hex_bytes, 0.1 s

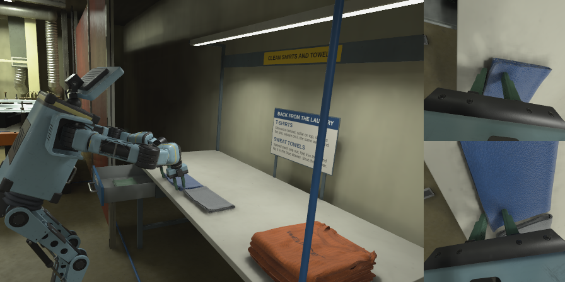R -146 585 1552, 19 98 11, 86 -22 46, 33. L -251 585 1742, 20 97 10, 86 -22 46, 33. Base. Camera 1404, 1 20 98, 100 -6 0

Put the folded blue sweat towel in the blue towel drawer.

7FC809804800800800B907FC8107FF800800800B81800800800
